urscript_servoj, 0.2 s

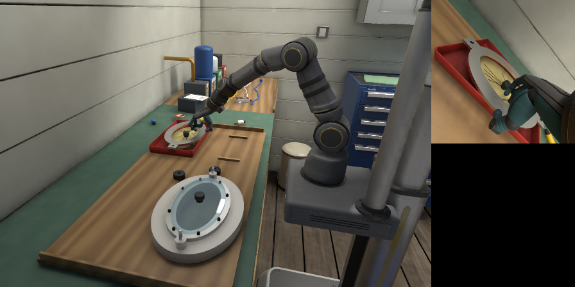R joints 8 23 -17 103 45 29 -58, 533 -142 54, -3 0 -100, 100 2 -3, 21, tips 13 16 90, 14 63 92, 5 37 62. Torso joints 526. Base. Camera 214 905 516, 22 -88 -42, -97 -25 1
servoj([0.1460, 0.4076, -0.2973, 1.7916, 0.7798, 0.5012, -1.0177])
rq_move(188)
set_thumb([0.013, 0.016, 0.090])
set_index([0.014, 0.063, 0.092])
set_middle([0.005, 0.037, 0.062])
set_torso([0.526])
set_base([0.000, 0.000, 0.0000])

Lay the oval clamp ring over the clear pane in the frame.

servoj([0.1653, 0.4284, -0.2720, 1.8068, 0.8163, 0.4657, -1.0538])
rq_move(187)
set_base([0.000, 0.000, 0.0002])
